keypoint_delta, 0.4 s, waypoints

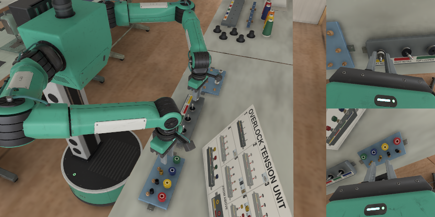R 0 687 466, 0 100 -1, -58 -1 -81, 27. L 148 786 880, -1 100 0, -59 0 -81, 22. Base. Camera 848, -1 70 71, 100 2 0

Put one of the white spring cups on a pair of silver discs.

R500500500 L500499500492501490506501510 B500500500
